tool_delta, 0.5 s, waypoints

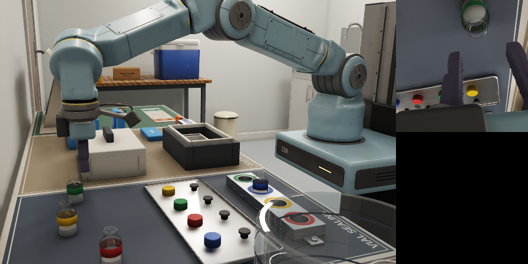R -208 228 688, 0 100 1, -34 -1 94, 42. Camera 308, 0 23 97, 100 -1 0

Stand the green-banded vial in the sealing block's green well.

R515499530
